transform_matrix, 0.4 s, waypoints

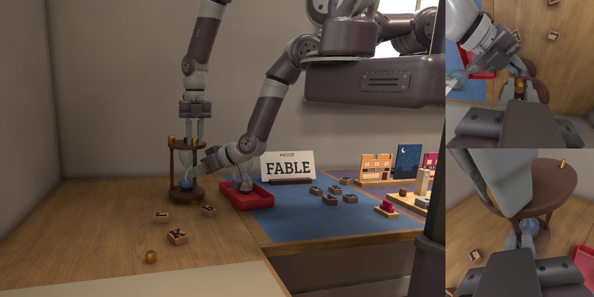R 477 249 105, 79 35 -50, 40 -92 0, 12. L 476 249 207, 0 -1 -100, 44 90 -1, 23. Base. Camera -255 704 365, 77 -60 -21, -61 -79 3
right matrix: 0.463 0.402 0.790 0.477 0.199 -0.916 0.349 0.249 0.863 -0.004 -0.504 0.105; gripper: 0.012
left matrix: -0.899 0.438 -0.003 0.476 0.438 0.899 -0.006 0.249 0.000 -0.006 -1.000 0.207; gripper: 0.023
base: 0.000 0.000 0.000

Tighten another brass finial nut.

right matrix: 0.458 0.416 0.786 0.476 0.205 -0.909 0.362 0.249 0.865 -0.005 -0.502 0.105; gripper: 0.000
left matrix: -0.195 0.981 0.001 0.476 0.981 0.195 -0.003 0.249 -0.003 0.001 -1.000 0.207; gripper: 0.013
